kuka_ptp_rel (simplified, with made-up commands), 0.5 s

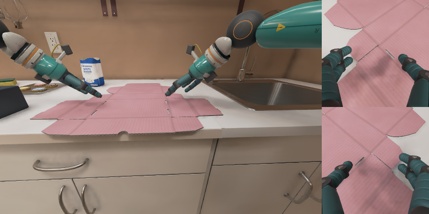R joints 71 52 -58 90 -108 47 -82, 620 -89 955, 50 50 -71, 70 -71 0, 90, tips 0 -54 146, 12 53 147, -12 53 147. L joints 70 69 -65 88 -80 38 -108, 617 226 955, 50 -50 -70, -70 -71 1, 90, tips 0 54 146, 12 -53 147, -12 -53 147. Torso joints 481. Base. Head -3 24. Camera 201 -4 1071, 91 -4 -40, -5 -100 0

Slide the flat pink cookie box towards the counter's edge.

R: PTP_REL {A1 -1.18, A2 -0.75, A3 -0.59, A4 -0.76, A5 -1.01, A6 -1.36, A7 -0.29}
R: GRIP(90.0)
L: PTP_REL {A1 -1.27, A2 -0.95, A3 -0.24, A4 -0.87, A5 -0.31, A6 -1.17, A7 -0.92}
L: GRIP(90.8)
